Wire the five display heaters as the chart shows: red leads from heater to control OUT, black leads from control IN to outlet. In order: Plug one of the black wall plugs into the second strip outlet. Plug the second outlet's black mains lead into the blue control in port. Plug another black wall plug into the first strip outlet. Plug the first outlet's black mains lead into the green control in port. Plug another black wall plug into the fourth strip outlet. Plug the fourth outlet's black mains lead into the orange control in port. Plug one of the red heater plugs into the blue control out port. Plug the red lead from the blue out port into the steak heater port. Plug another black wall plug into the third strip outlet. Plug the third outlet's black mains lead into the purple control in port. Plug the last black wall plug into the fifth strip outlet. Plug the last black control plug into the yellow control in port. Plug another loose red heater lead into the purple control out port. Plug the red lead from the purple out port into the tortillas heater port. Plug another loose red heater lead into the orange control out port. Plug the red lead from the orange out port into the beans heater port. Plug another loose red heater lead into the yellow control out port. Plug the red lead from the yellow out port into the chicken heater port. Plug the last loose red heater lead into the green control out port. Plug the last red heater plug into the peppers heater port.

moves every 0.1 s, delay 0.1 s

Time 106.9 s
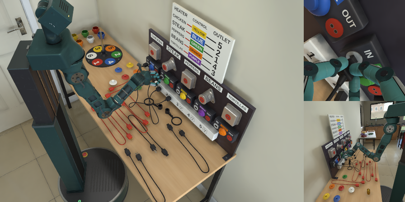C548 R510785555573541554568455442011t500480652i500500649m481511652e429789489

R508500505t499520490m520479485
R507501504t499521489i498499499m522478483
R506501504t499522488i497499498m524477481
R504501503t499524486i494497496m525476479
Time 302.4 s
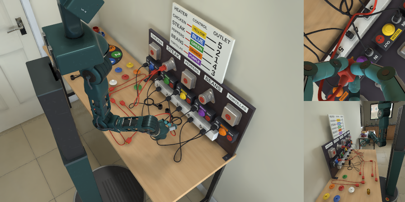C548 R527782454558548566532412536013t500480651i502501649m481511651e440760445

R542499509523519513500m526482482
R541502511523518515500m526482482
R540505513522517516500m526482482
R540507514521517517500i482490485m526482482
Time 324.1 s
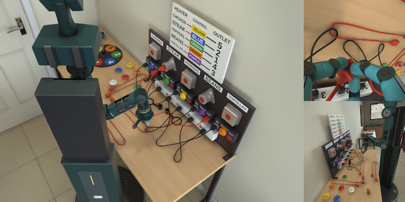C548 R488795480495584554466447578012t500479651i501501649m482511651e423760455

R506501503516526505500t499518491i500499500m517481487
R507501502516526505500t499518491i500499500m517481487
R508501502516526506500t499518491i500499500m517481487
R509500502516525507500t499518491i500499499m517481487
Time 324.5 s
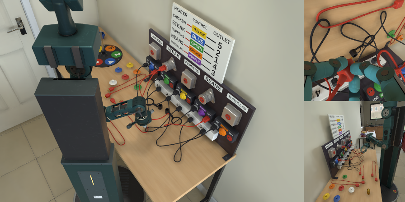C548 R491795482515569571501428570012t500479651i501501649m482511651e419760455

R510499501516525508500t499518491i500499499m517481487
R511498499517525508500t499518491i500499500m517481487
R513496498518524507500t499518491i500499500m517481487
R516494498518524506500t499518491i500499500m517481487
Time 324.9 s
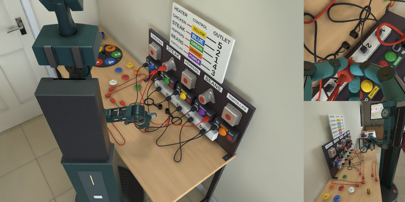C548 R496794482533555577528417548012t500479651i502501649m482511651e418760456

R517493497517521505500t499518491i500499500m517481487
R516493496514517503500t499518491i500499500m517481487
R511495497509511502500t499518491i500499499m517481487
R505497499504505501500t499518491i500499499m517481487
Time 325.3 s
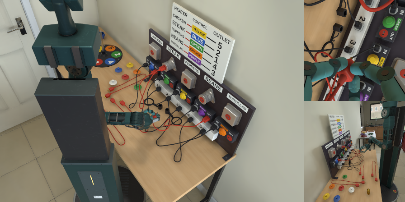C548 R504790481554539575545412513012t500479651i502501649m482511651e417760457

Rt499518491i500499500m517481487
Rt499518491i500499500m517481487
Rt499518491i499499500m517481487
Rt499518491i499499500m517481487 B496500500
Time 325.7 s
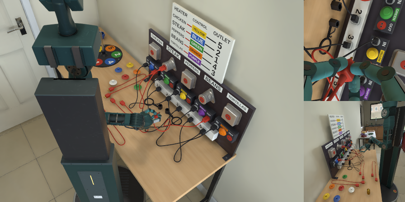C548 R505790481556537574546412510012t500479651i502501649m482511651e417760457

Rt499518491m517481487 B485500500
Rt499518491i500499499m517481487 B470500500
Rt499518491i500499499m517481487 B456500500
Rt499518491i500499499m517481487 B447500500
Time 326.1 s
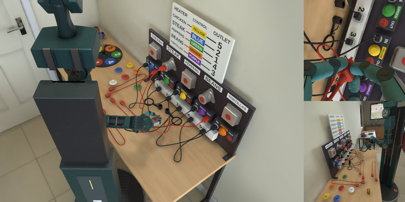C548 R505790474556538574546412510012t500479651i502501649m482511651e417760451

Rt499518491i500499500m517481487 B443500500
Rt499518491i500499500m517481487 B444500500
Rt499518491i500499500m517481487 B450500500
R500501503t499518491i499499500m517481487 B462500500
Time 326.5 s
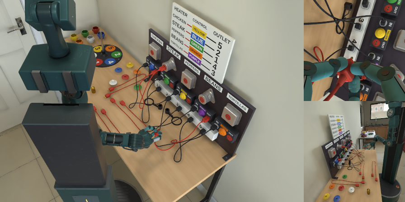C548 R505790445556537574546412510013t500479651i502501649m482511650e417760422

Rt499518491m517481487 B477500500
Rt499518491m517481487 B491500497
Rt499518491i500499499m517481487 B499500488
Rt499518491i500499499m517481487 B502500471
